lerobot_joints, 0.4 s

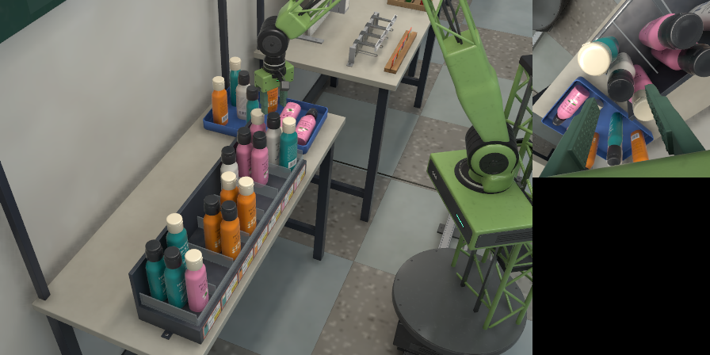R joints 19 23 115 0 42 -135, 679 -216 279, 0 0 -100, 90 44 0, 58. Torso joints 610. Base. Camera 960 1293 1374, -13 -73 -67, -99 17 0
{"j1.pos": 19.2, "j2.pos": 22.8, "j3.pos": 114.7, "j4.pos": 0.0, "j5.pos": 42.4, "j6.pos": -135.5, "grip.pos": 56, "t1.pos": 609.7, "forward.pos": 0.0, "left.pos": 0.0, "turn_left.pos": 0.0}

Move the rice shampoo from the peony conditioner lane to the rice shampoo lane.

{"j1.pos": 19.4, "j2.pos": 23.3, "j3.pos": 115.0, "j4.pos": -0.3, "j5.pos": 41.7, "j6.pos": -135.4, "grip.pos": 56, "t1.pos": 609.6, "forward.pos": 0.0, "left.pos": -0.1, "turn_left.pos": 0.0}
